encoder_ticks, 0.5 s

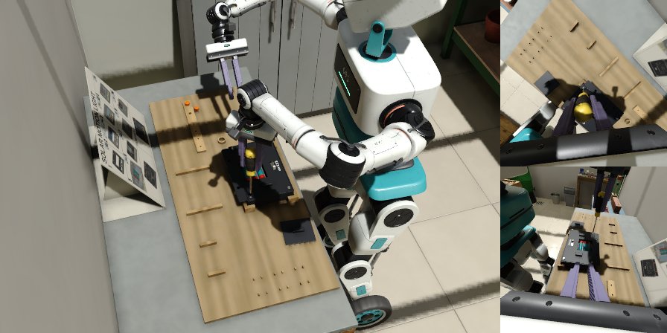R joints 76 68 -74 102 -49 71 -67, 427 -178 1048, -6 76 -64, 100 8 0, 20. L joints 116 32 -103 100 -69 88 121, 442 127 1070, 1 0 -100, 83 -56 0, 33. Torso joints 393. Base. Camera 665 1165 2312, -13 -63 -76, -98 20 0
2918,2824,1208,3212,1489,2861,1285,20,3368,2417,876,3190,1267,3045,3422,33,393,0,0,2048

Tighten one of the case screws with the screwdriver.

2918,2823,1208,3210,1489,2862,1284,20,3366,2416,861,3194,1263,3029,3539,0,393,0,0,2048
